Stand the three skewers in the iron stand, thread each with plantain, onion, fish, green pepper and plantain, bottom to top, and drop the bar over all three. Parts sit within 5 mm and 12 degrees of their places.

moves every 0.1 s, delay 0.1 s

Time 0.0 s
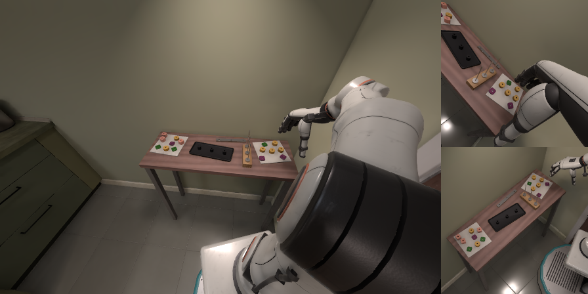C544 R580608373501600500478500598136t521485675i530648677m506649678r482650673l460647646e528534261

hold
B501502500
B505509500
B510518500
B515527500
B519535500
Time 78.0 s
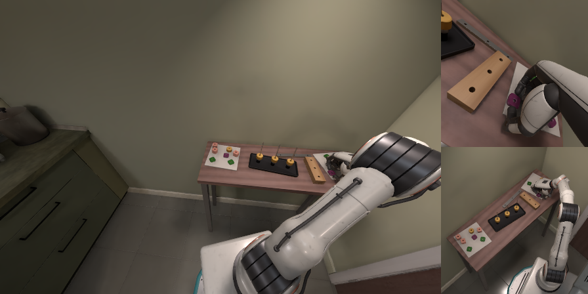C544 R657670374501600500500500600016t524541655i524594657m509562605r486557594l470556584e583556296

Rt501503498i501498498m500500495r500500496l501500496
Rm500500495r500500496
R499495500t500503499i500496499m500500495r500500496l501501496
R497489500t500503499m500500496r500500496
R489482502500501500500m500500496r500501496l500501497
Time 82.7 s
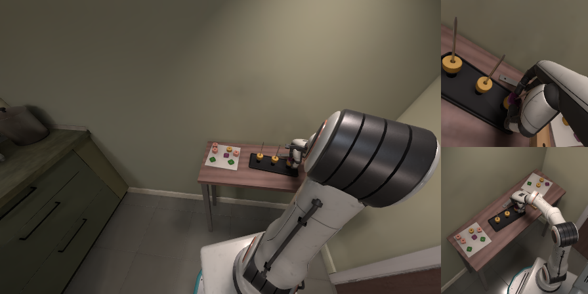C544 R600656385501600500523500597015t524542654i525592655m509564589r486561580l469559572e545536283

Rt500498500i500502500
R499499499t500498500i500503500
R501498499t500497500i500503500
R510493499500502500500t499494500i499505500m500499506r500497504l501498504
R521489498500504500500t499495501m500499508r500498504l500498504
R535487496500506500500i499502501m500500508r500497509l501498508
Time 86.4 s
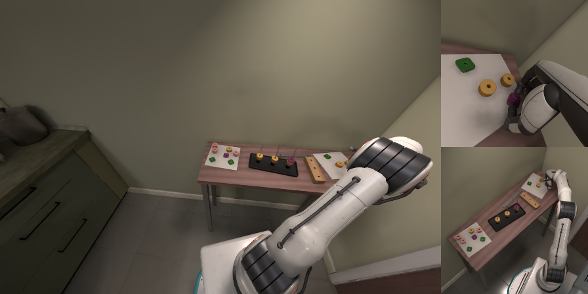C544 R690670377500600500572500570018t524539655i524595656m509562605r486557594l470556585e589563301

Rr500500496l501500496
Rt501503499i501496499m500500495r500500496l501501496
R499499499t501503500m501500496r500500496l501501496
R499498499m501500496r500500496
R498493500t500504499i500497499m500500496r500501496l500501497
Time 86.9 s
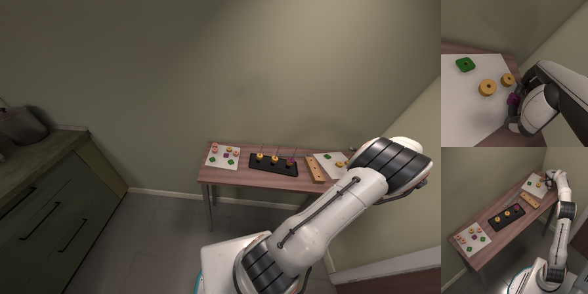C544 R690670376500600500572500570014t524542654i525592655m509562597r486557587l470557578e589563301

R495486500i500496499m500500496r499501496l500501497
R485477502500498500500t500504499m500500496r499501496l500501497
R474471504500497500500m500501496r499501497l500501497
R464467505500496500500r500502498
R460467505499495500500t500505499m500502498r500502498
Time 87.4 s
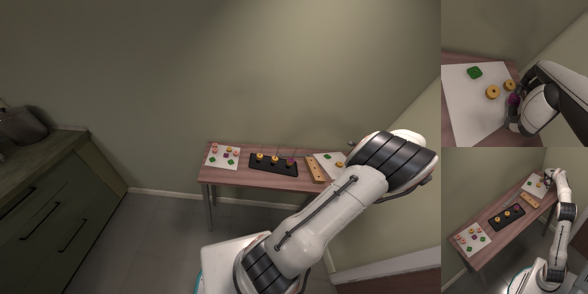C544 R682660378501600500570499572014t524542654i525592655m509562591r486558581l469559573e583557299

R457468506499494501500
R456470506500494501500r499502499
R453471506500494501500
R452473507499494501500
R451476508499493501500
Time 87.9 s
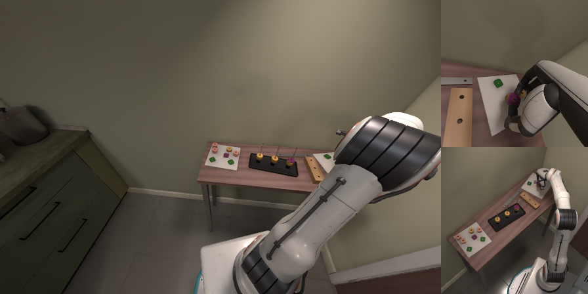C544 R659644381502600500562499579014t524543654i525592655m509564589r485561580l469559573e566545293

R451479507500493502500
R450480507500494502500
R450482507499494501500
R448483507499493501500
R448485507500493501500
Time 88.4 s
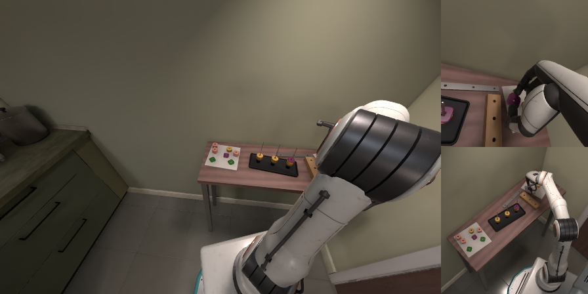C544 R632633385502600500552499585014t524543654i525592655m509564589r485561580l469559573e551537285

R448487508500493502500
R448488508500493502500
R447489508500493501500
R446491507500493501500
R447493508499493502500
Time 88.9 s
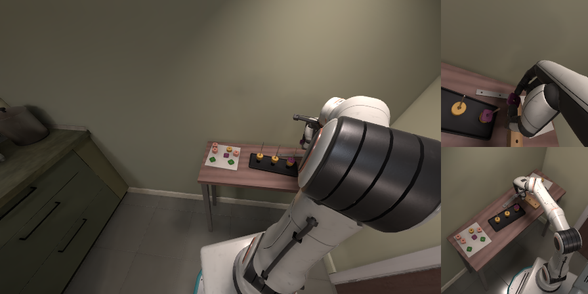C544 R604626390502600500541499591014t524543654i525592655m509564589r485561580l469559573e539534276

R447494508499493501500
R446496508500493501500
R447497508500493501500
R447499508500493502500
R449502507500494502500
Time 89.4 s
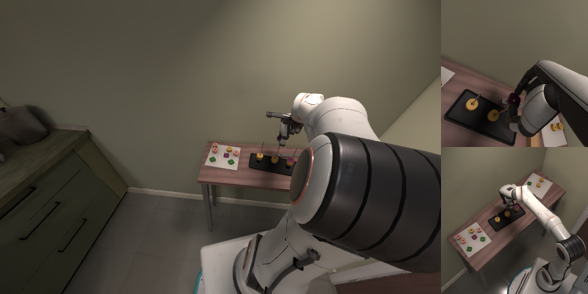C544 R576624394502600500529500596014t524543654i525592655m509564589r485561580l469559573e534533268

R458504506500495501500
R469505505500496501500
R483504502
hold
hold
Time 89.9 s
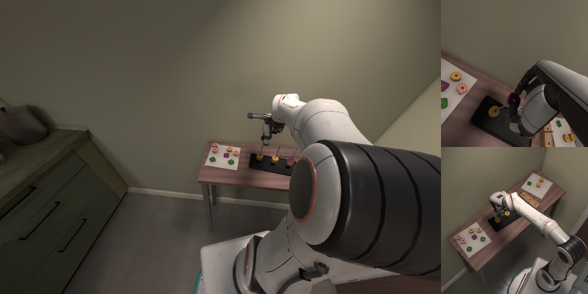C544 R559626396502600500522500597014t524543654i525592655m509564589r485561580l469559573e533533266

R500500500500499501500
R500500500
hold
hold
R501503499498501501500
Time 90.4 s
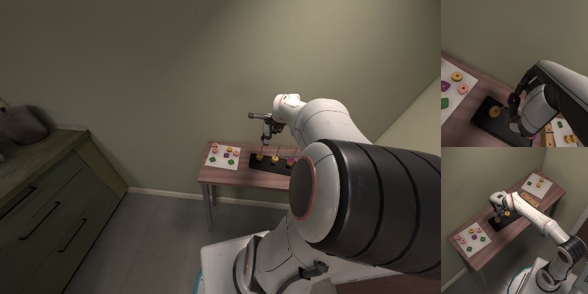C544 R559626397501600500522500598014t524543654i525592655m509564589r485561580l469559573e533533267

R502507499495501501500
R501510500496501501500
R500509500
R500509499
R500508499
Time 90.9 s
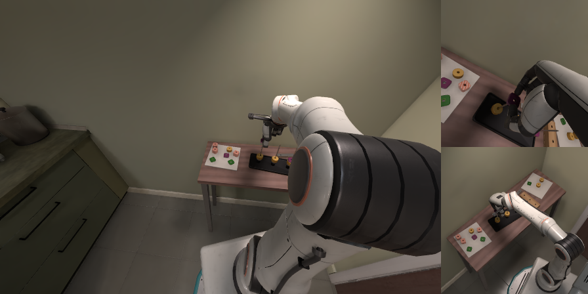C544 R559631396499600495523505597014t524543654i525592655m509564589r485561580l469559573e534534270

R500505499
R500503499t501505498i500496500
hold
hold
R500515499
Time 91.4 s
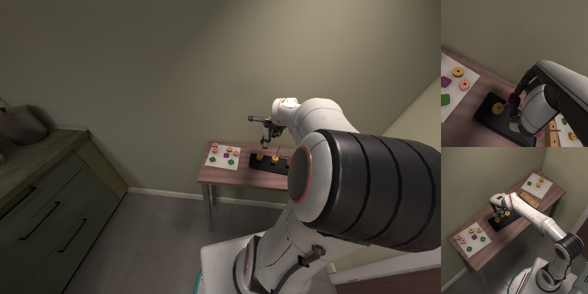C544 R559632396499600495523505597014t524543654i524592656m509564589r485561580l469559573e534534271

R500529500
R500537500
R500537499
R500537499
R500535499
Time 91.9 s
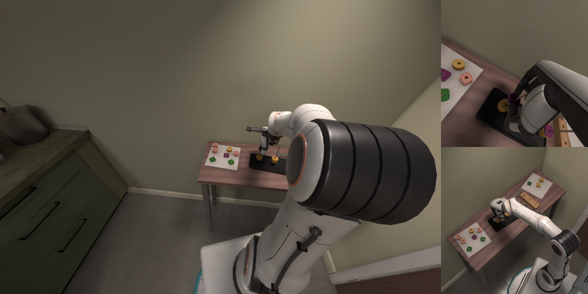C544 R559647396499600495523505597013t524543654i524592656m509564589r485561580l469559573e535534276

R500524499
R500513499
R500505499
R500502499
hold
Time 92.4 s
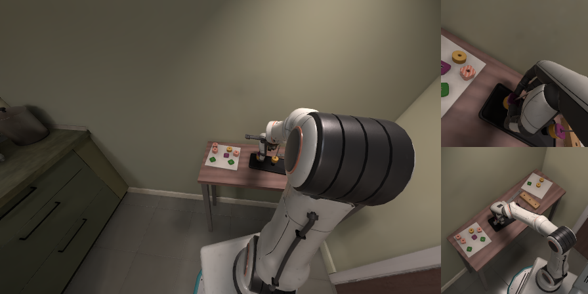C544 R559656396499600495523505597014t524543654i524592656m509564589r485561580l469559573e536535281

hold
R500501499t500502499i500498499
Rt500501500i500499500
R500500499t500499500i500501500
Rt500499500i500502500
Rt500498500i500503500
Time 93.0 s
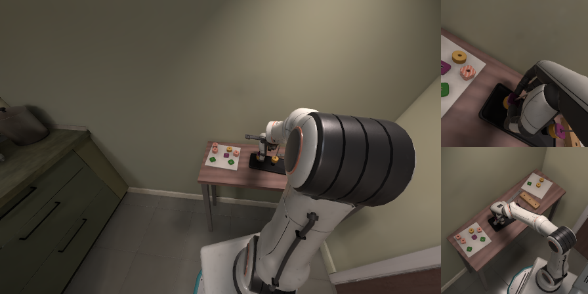C544 R559656396499600495523505597016t524541654i524593656m509564589r485561580l469559573e536535281

R500498500t500497500i500503500
R500488500t499494501i499505500m500499506r500499502l500499502
R500476499i499503501m500499508r500497509l501497508
R500463499m500500508r500499507l500499506
R499455500t500499500m500500508r500499503l500499503
R495453499500501500500m500499507r500500503l501500502
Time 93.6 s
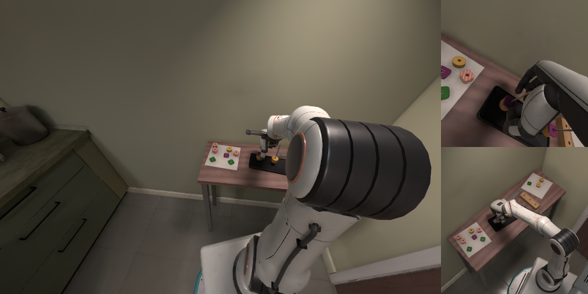C544 R559647396499600495523505597024t523535655i524598657m509563597r485559587l469557579e535534276

R488459499500503501500m500499505l501500502
R474478501501507501500m500499503r500500503l501500502
R461499503502511502500r500500503l500500502
R457516508502513502500l500500502
R459525513503512502500r500499502l501500502
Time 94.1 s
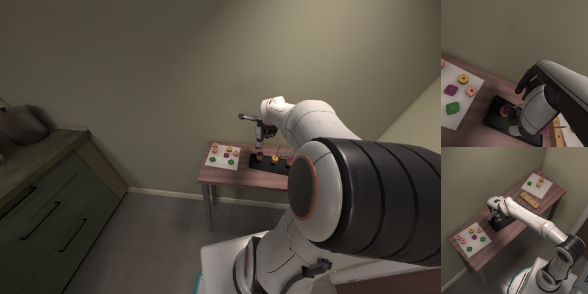C544 R549632397497600498533503594024t523535655i524598657m509562605r486558591l469556582e533533268

R465531517503511502500r500499502
R470534518502510503500l501499501
R474538519502509503500
R480539519503507502500
R487536514502505501500
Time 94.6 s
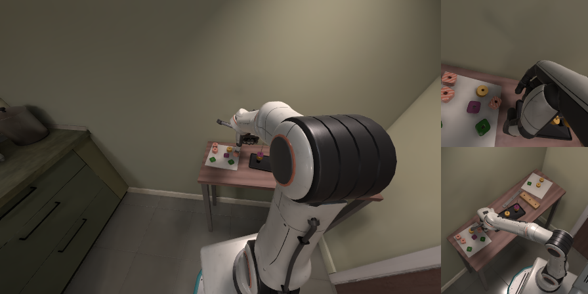C544 R530648406494600502551501586024t523535655i524598657m509561605r486557594l470556584e531535283

R493528507
R498515502
hold
hold
hold
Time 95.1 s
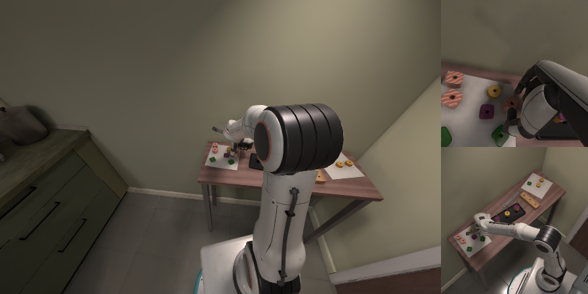C544 R526661410493600504555500584024t523535655i524598657m509561605r486557594l470556584e529538293

hold
R500500499
R500503499501501500500
R500511499
R501516499500502500500
R501514500
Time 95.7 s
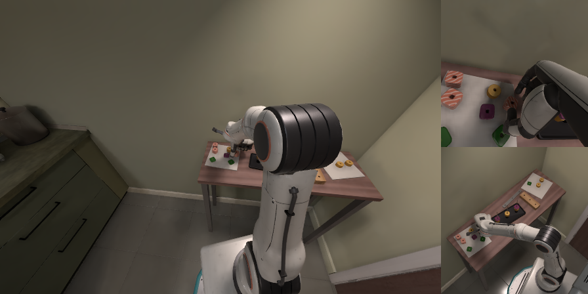C544 R526663410493600505556500583024t523535655i524598657m509561605r486557594l470555584e528538294

R500508500
hold
hold
hold
R501499499
